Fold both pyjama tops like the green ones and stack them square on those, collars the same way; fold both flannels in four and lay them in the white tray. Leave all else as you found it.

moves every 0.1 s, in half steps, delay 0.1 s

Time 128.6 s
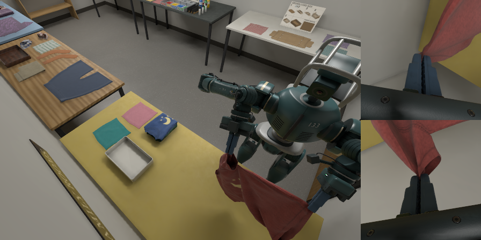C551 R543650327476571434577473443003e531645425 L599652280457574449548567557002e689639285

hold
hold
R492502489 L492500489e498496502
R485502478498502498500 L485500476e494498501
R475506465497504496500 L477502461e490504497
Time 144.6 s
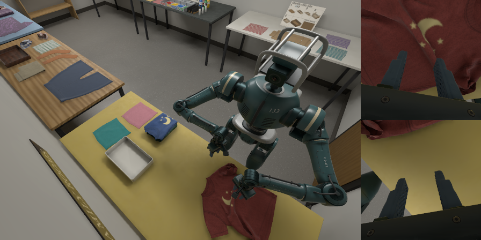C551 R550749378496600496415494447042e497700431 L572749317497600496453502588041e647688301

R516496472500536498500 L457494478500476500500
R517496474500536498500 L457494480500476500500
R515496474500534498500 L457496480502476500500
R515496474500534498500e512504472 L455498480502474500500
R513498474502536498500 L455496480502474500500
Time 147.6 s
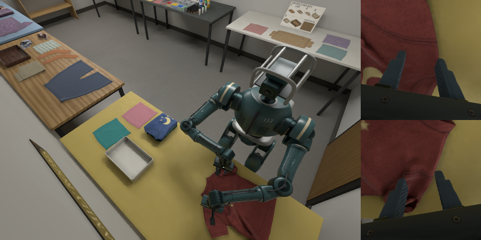C551 R559768357500600500408500540042e507722411 L536768302500600500408500540044e610708314

R500516500e499522496 L500516500e500522498
hold
hold
hold
hold
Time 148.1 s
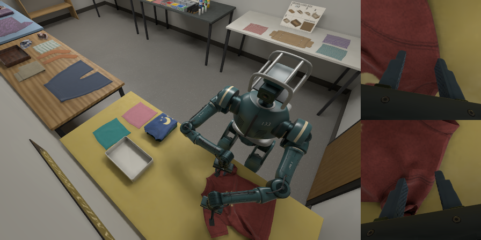C551 R559772357500600500408500540042e507727410 L536772302500600500408500540044e611712314

R500508500 L500508500
R500514498 L500516500
R498522498 L500522500
R496528499 L502528502
R496530499 L502530502
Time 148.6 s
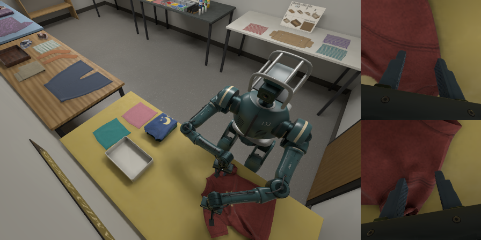C551 R559775357500600500408500540042e508728411 L536775302500600500408500540044e610714314

R498530498 L502530500
R498524500 L500524500
R498516500 L500518502
hold
R500504500500500500503 L500502500500500500497
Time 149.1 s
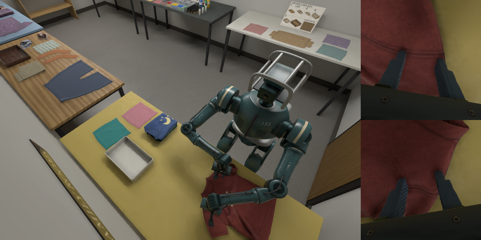C551 R559782357500600500408500540042e508731412 L537782303500600500408500540044e610717315

hold
R500500500500500500503
R500500500500500500497
hold
hold
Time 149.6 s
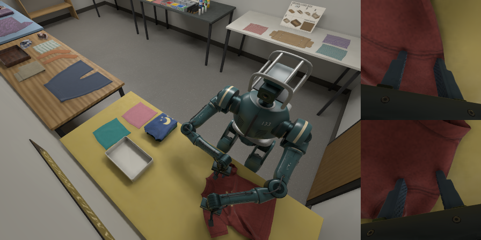C551 R559782357500600500408500540045e508731412 L537782303500600500408500540042e610717315

L500502500500500500503
hold
hold
L500502500500500500497
R500502500500500500503
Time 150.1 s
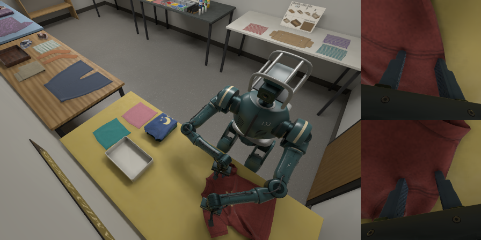C551 R559782357500600500408500540042e508731412 L537782303500600500408500540044e610717315

R500504500 L500504500
R500506500500500500497 L500506500
R500508500
R500508500500500500497 L500506498500500500497
hold
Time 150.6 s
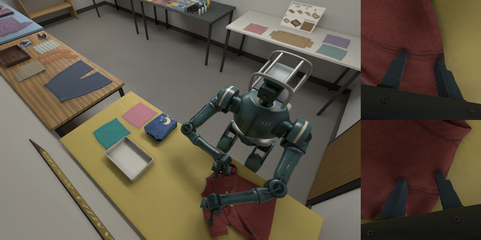C551 R559783357500600500408500540042e508732412 L537782303500600500408500540042e610718315

L500508500
R498506500
R498506500502500500494 L500508500500500500495
hold
hold
L502506498
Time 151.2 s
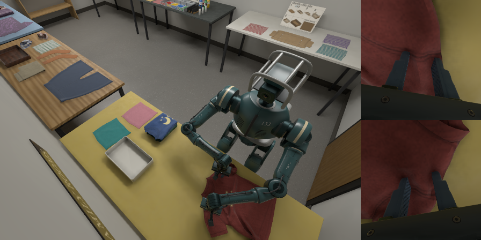C551 R559783357500600500408500539034e508732412 L537782303500600500408500540034e610718315

R500506500500500502495 L502506498502500500494
hold
L500508500
hold
R500506502500500500495 L500508500500500500495
hold
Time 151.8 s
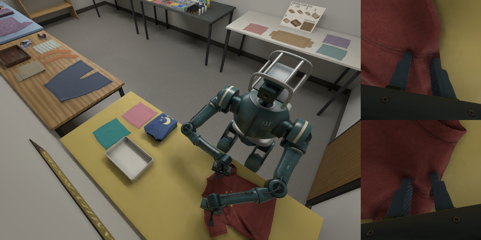C551 R559783357499600500408500539029e508732412 L537782303500600500408500540029e610718315

R498508500
R498508500502500500500 L500506500
R498506502502500500495 L500506500500500500495
L500508500
hold
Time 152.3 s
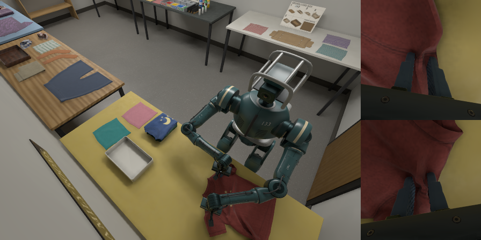C551 R559783357500600499408500539020e508732412 L537782303500600500408500540019e610718315

hold
R500508500502500500494 L500508500500500500494
hold
hold
R498506502
R498506502500500500493 L500508500502500498493
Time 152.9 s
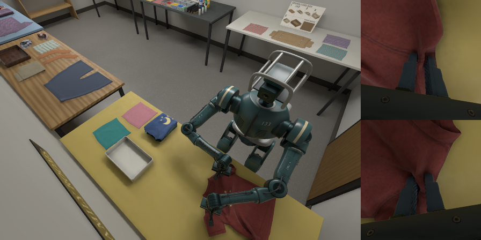C551 R559783357500600500408500539014e508732412 L537782303499600500408500540014e610718315

R498508500500500500493 L500506500502500498493
L500508500500500500500
R500506500
hold
hold
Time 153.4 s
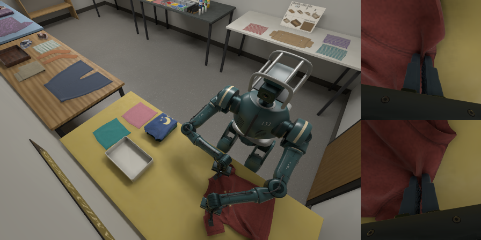C551 R559783357500600499408500539005e508732412 L537782303500600500408500540005e610718316

hold
hold
hold
hold
R500508500
hold
hold
R500506502
hold
hold
hold
R500508500
hold
hold
hold
hold
R500506500
hold
hold
hold
hold
hold
hold
R500508500
hold
hold
hold
R500506502
hold
hold
hold
R500508500
hold
hold
hold
R500506500
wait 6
R500508500
hold
hold
R500506502
hold
hold
hold
hold
R502492500 L505494495500498500500
R508476497498500498500 L509478493498498500500
R515454494495498497500 L513454490494498501495
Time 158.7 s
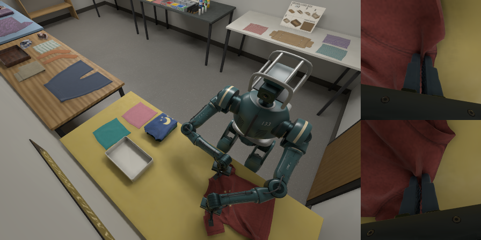C551 R559782357500600500408500539005e508731412 L537782303500600500408500539005e610717315

R519438491495498497500 L515440490492498501500
R523434491494500497500 L518436485492498501500
R525436489491500495500 L520436485492500501500
R526436486491502493500 L522436485490502501500
R528438484491502493500 L522438485488502502500e526462480
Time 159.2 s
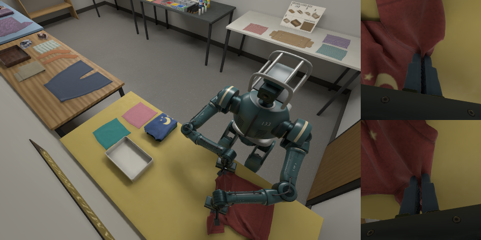C551 R564767354503600494408505539005e509727408 L541767299499600493408501538003e617711309

R530440482491502493500e503468477 L524440483486502502500
R530440480489502493500e497450478 L526440482488504502500
R530440480489502493500e503456477 L524440483488502502500
R532440482491502491500e507468479 L524440485488502502500
R532440482491504491500 L524440485488502500500
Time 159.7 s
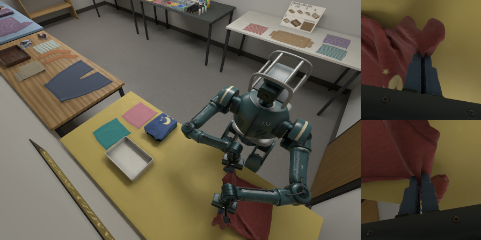C551 R572750349509598484409515540005e510717402 L548750295496598482408504540003e625702305

R532440482489504491500 L526440482490502499500
R532440482487502492500 L526442480490504501500
R530442480489502493500 L528442480490504501500
R532442480489502493500 L526440482490502499500
R532442480489502491500 L526442482490502499500
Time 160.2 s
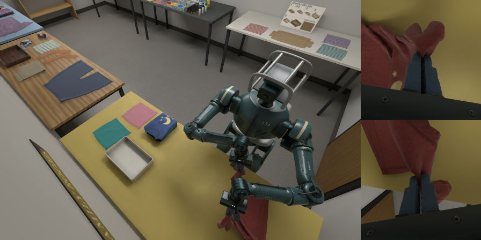C551 R580734344515595474412525540005e513710396 L555734290495596472410507542003e632694302

R532440482489502491500 L526442482488502502500
R534440481489502491500 L528440480488502502500
R532440480487502492500 L528440482490502499500
R532442480487502492500 L526442482490502499500
R532440482489502491500 L526442484490502499500e522468501
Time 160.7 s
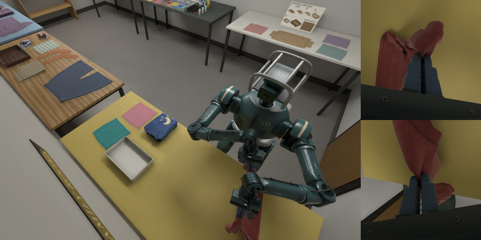C551 R589717338522590463415536538005e519703390 L562717285493593463410511543003e638687301

R532440482491502493500 L526440484490502501500e527456504
R530440484491504493500 L524440485490504501500e527452506
R530440484489504491500 L524440483488504500500e523462507
R530440482489502491500 L524440485488502500500e521466507
R532440482489502491500 L524440485488502500500e524460511
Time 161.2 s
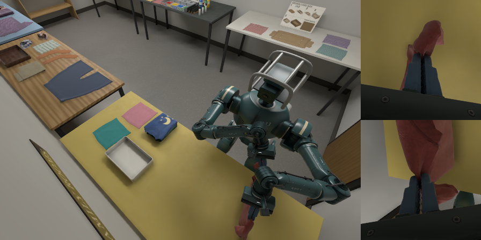C551 R597701333527585454419545537005e525694386 L569701281492589454411514544003e644677302

R532438484489502491500 L524438485490502499500e524460513
R528442486489502491500 L522442487490502501500
R522452487491502493500 L519452489492502501500
R517466490495502495500 L515466490494502499500
R509482495 L507482495496502499500
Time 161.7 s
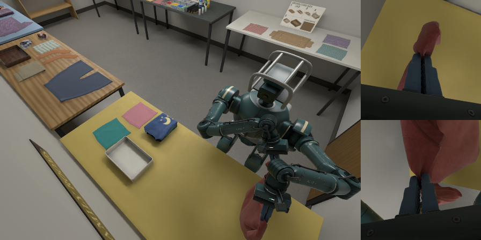C551 R605686329531578446423554534005e531686383 L575686277490584447412518544003e650668305

hold
R500500502498500500500
R500500502
hold
hold
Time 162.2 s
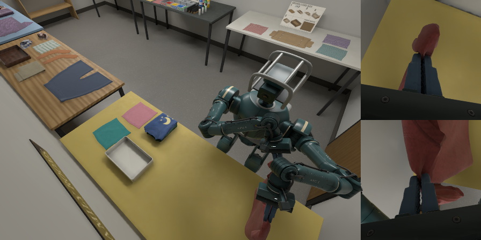C551 R606683328532577444424556533005e532685382 L576683277490583445413519545003e650668305

R500500500
hold
hold
hold
hold
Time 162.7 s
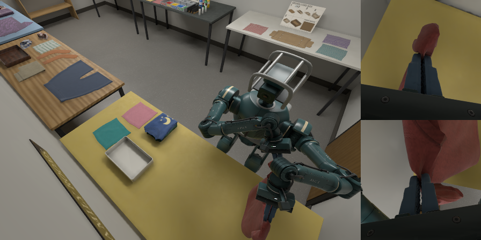C551 R606683328532577444424556533005e532685382 L576683277490583445413519545003e650668305

hold
hold
hold
hold
hold
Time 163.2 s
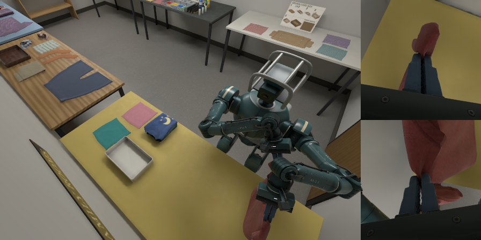C551 R606683328532577444424556533005e532685382 L576683277490583445413519545003e650668305

hold
hold
hold
hold
hold
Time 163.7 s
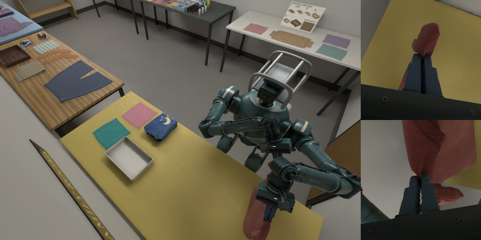C551 R606683328532577444424556533005e532685382 L576683277490583445413519545003e650668305

R498512500502500502500 L498512502
R496528503506500501500 L495528505502502502500
R493542505508502503500 L487542510504504501500
R487550510511502507500 L480550515506504503500
R480550517511504509500 L475550522507504505500
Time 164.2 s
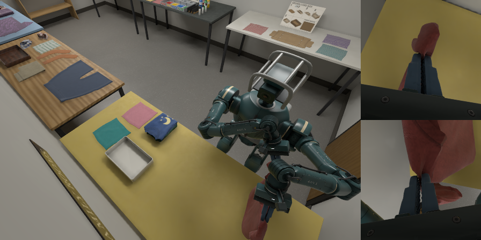C551 R605689329530579447423553536005e532688382 L575689278489584447413518546003e650670304

R475546522512504511500 L469546526509504505500
R471544526510504511500 L465544527511506505500e485514496
R468544529510504511500 L464544529511506505500e488510498
R465542527512502511500 L464542529511504505500e479516497
R467540527512502511500e472498518 L466542529511502505500e477518497
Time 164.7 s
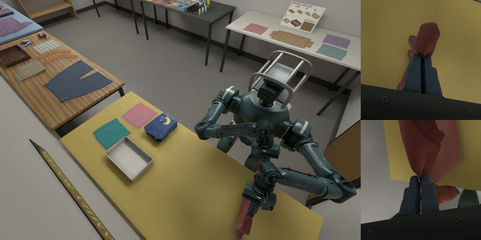C551 R598702335521586454420542543005e527692384 L567702285483588455415510551003e647675303

R467542527512502511500e467490523 L465542527511502505500
R468540529511502509500e472496520 L466542529513504504500
R466540529511502509500e476506517 L464542529513504504500
R465542527512502511500e471498522 L463542527513504504500
R465542527512502511500e471490524 L463540527510502503500
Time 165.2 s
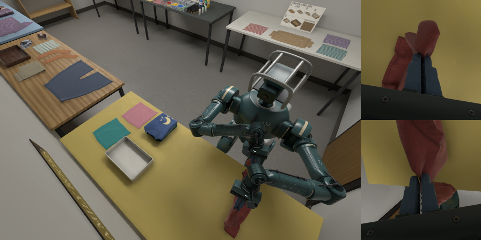C551 R589713342512592463418530549005e519693390 L557713293479591465416501554003e641680302

R466540529511502509500e471498524 L464540529510502503500
R464540529509502509500 L464542529513504504500
R463540527512502511500 L466542529513504504500
R465540527512502511500e480504519 L466540529513504504500
R466542529511500509500e477488525 L464540529513502504500
